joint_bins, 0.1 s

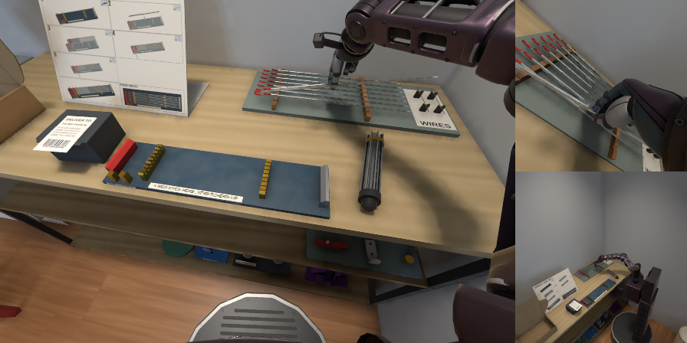R joints 116 30 -120 72 86 -57 55, 658 -179 850, 0 0 -100, 98 -18 0, 2, tips 13 32 105, 20 46 106, 5 46 105, -8 34 52, -18 33 47. Torso joints 433. Base. Head 2 52. Camera 127 1 1147, 61 2 -79, 4 -100 0

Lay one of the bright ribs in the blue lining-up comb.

131 128 128 140 124 125 140 0 128 128 128 128 128 128 128 128 128 128 128 128 128 128 128 128 128 128 128 128 128
